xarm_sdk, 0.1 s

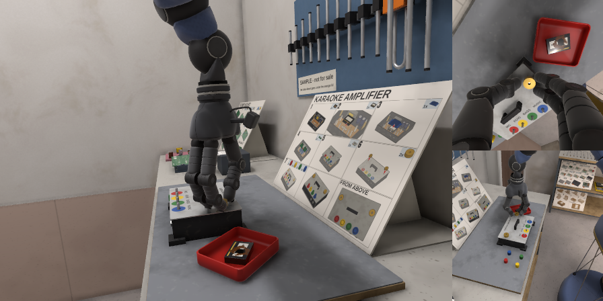R 637 -149 85, 0 0 -100, -90 -44 0, 23, tips 0 -23 177, 15 22 179, -15 22 178. Base. Camera 419 -614 252, 45 88 -16, 88 -46 -7
arm.set_servo_cartesian([637.3, -149.3, 84.8, -179.9, 0.2, -63.6])
arm.set_gripper_position(130)
arm.move_thumb(0.0, -23.5, 176.9)
arm.move_index(15.2, 22.5, 178.7)
arm.move_middle(-15.2, 22.3, 178.4)
base.move(0.0, 0.0, 0.0)

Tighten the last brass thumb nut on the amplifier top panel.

arm.set_servo_cartesian([636.4, -148.5, 85.0, -179.7, 0.0, -40.1])
arm.move_thumb(0.0, -23.0, 176.9)
arm.move_index(15.2, 22.6, 178.7)
arm.move_middle(-15.2, 22.7, 178.4)
base.move(0.1, 0.1, 0.0)
